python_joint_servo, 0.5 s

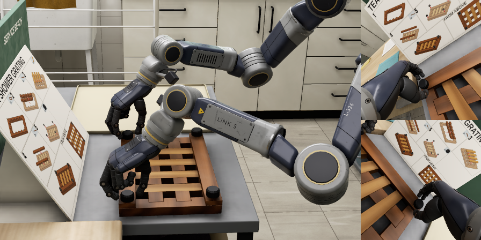R joints 31 42 -53 79 30 -68 4, 600 -150 930, 0 -1 -100, 95 33 0, 36, tips 15 21 124, 24 72 125, 6 73 126, -10 40 65, -22 39 59. L joints 33 49 -69 82 22 -71 42, 600 152 932, 0 0 -100, -100 -6 0, 36, tips 16 -22 124, 24 -72 125, 6 -72 125, -10 -40 65, -22 -39 58. Torso joints 657. Base. Camera 580 1158 1545, -8 -91 -41, -100 8 2
right.servo_j([0.543, 0.732, -0.927, 1.382, 0.531, -1.182, 0.074])
right.gripper.move(0.036)
right.move_thumb(0.015, 0.021, 0.124)
right.move_index(0.024, 0.072, 0.125)
right.move_middle(0.006, 0.073, 0.126)
right.move_ring(-0.010, 0.040, 0.065)
right.move_little(-0.022, 0.039, 0.059)
left.servo_j([0.580, 0.854, -1.205, 1.426, 0.376, -1.243, 0.733])
left.gripper.move(0.036)
left.move_thumb(0.016, -0.022, 0.124)
left.move_index(0.024, -0.072, 0.125)
left.move_middle(0.006, -0.072, 0.125)
left.move_ring(-0.010, -0.040, 0.065)
left.move_little(-0.022, -0.039, 0.058)
torso.move(0.657)
base.move(0.000, 0.000, 0.000)

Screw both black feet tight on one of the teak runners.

right.servo_j([0.499, 0.941, -0.888, 1.002, 1.202, -1.303, -0.979])
right.gripper.move(0.029)
right.move_thumb(0.016, 0.028, 0.123)
right.move_index(0.023, 0.069, 0.125)
right.move_middle(0.006, 0.070, 0.125)
right.move_ring(-0.010, 0.041, 0.065)
right.move_little(-0.021, 0.039, 0.059)
left.servo_j([0.248, 0.898, -1.058, 1.216, 0.102, -1.678, 1.481])
left.gripper.move(0.029)
left.move_thumb(0.015, -0.028, 0.123)
left.move_index(0.023, -0.069, 0.124)
left.move_middle(0.006, -0.070, 0.124)
left.move_little(-0.021, -0.039, 0.058)
